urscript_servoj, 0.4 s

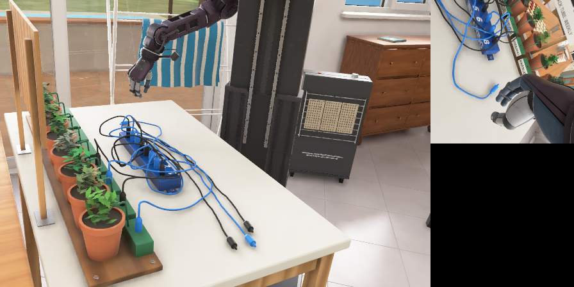R joints -52 1 42 111 -149 48 156, 43 -394 107, -33 -11 -94, 90 -34 -28, 18, tips 13 24 104, 19 54 105, 5 54 105, -8 34 55, -18 33 50. Torso joints 887. Base. Camera 1297 171 536, -89 -21 -40, -27 96 9
servoj([-0.9072, 0.0157, 0.7281, 1.9362, -2.5972, 0.8331, 2.7178])
rq_move(199)
set_thumb([0.013, 0.024, 0.104])
set_index([0.019, 0.054, 0.105])
set_middle([0.005, 0.054, 0.105])
set_ring([-0.008, 0.034, 0.055])
set_little([-0.018, 0.033, 0.050])
set_torso([0.887])
set_base([0.000, 0.000, 0.0000])

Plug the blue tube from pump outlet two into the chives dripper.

servoj([-0.9641, 0.0183, 0.7229, 1.7872, -2.2378, 0.4866, 2.6305])
set_little([-0.017, 0.033, 0.050])
set_torso([0.888])
